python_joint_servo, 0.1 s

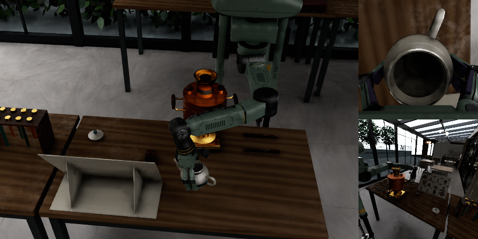R joints -12 96 94 78 -89 -100 32, 772 -208 82, 3 26 -97, 99 -12 0, 111. Torso joints 617. Base. Camera 1811 -156 1243, -76 -9 -64, -11 99 0
arm.servo_j([-0.214, 1.676, 1.635, 1.365, -1.549, -1.753, 0.555])
arm.gripper.move(0.111)
torso.move(0.617)
base.move(0.000, 0.000, 0.000)

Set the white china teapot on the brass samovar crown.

arm.servo_j([-0.251, 1.728, 1.609, 1.453, -1.576, -1.764, 0.637])
arm.gripper.move(0.101)
